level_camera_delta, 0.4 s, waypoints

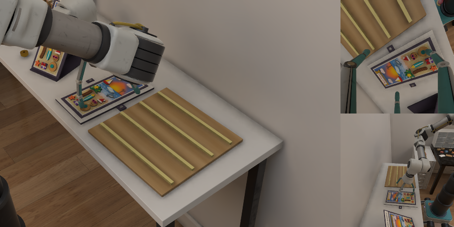R -186 875 1155, 17 97 14, -92 11 36, 175, tips 0 -96 200, 85 49 199, -83 48 200. Base. Camera 925, 0 65 76, 100 0 0

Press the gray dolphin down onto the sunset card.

R497495500500500500500i497498501m500500500 B500500500
